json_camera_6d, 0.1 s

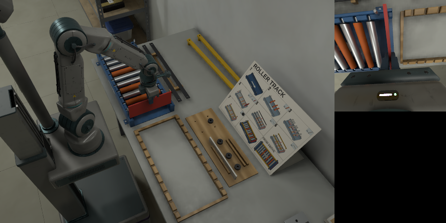R -79 -51 1352, 0 61 79, 43 71 -55, 5. Base. Camera 1967, 0 -61 -79
{"arm": {"position": [-0.079, -0.051, 1.352], "rotation": [0.902, -0.342, 0.265, 0.432, 0.713, -0.552], "gripper": 0.005}, "base": [0.000, 0.000, 0.000]}

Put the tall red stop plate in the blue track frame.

{"arm": {"position": [-0.078, -0.048, 1.357], "rotation": [0.902, -0.342, 0.264, 0.432, 0.713, -0.552], "gripper": 0.000}, "base": [0.000, 0.000, 0.000]}
